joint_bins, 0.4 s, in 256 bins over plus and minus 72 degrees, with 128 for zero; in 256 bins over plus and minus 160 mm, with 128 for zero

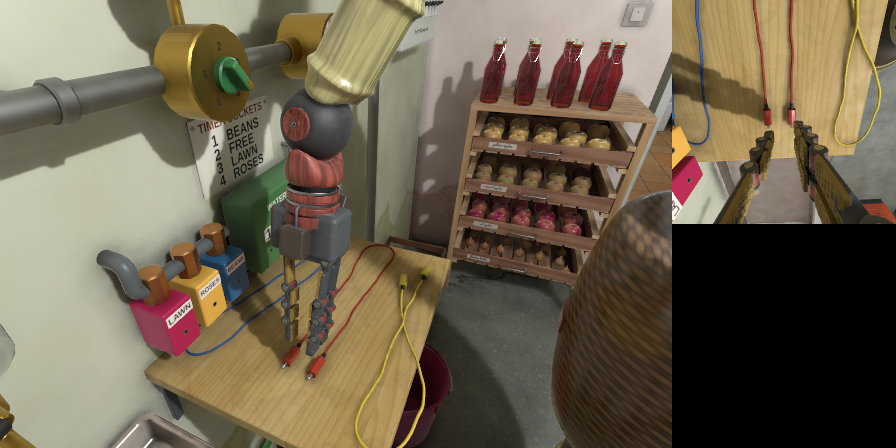R joints -24 13 52 84 26 29 -97, 504 272 78, -2 23 -97, -99 -12 -1, 28. Torso joints 280. Camera 263 543 464, 48 -71 -52, -84 -55 -3

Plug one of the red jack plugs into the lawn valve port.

131 136 128 121 129 128 124 54 128
